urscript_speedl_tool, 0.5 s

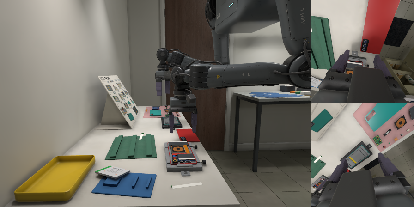R 46 110 1026, 0 100 0, 50 0 87, 94. L 102 218 678, 0 100 0, 100 0 -1, 76. Base. Camera 273, 0 17 99, 100 3 0

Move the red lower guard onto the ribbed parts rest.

speedl(in_tool([0.000, 0.000, 0.000, 0.00, 0.00, 0.00]), a=5) # right
rq_move(0) # right
speedl(in_tool([-0.115, -0.045, 0.017, 0.00, 0.00, 0.00]), a=5) # left
rq_move(49) # left
set_base([0.000, 0.000, 0.000])
